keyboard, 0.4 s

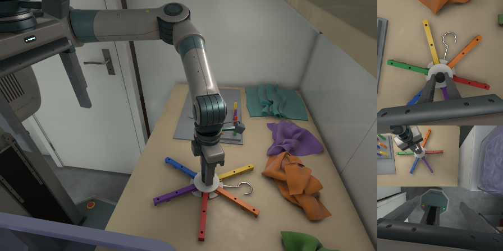R -253 234 322, 0 100 0, -32 0 -95, 128. L 44 549 428, 0 100 0, 26 0 -96, 29. Base. Camera 592, -2 62 79, 100 3 0

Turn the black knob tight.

L> f4 e48 x29
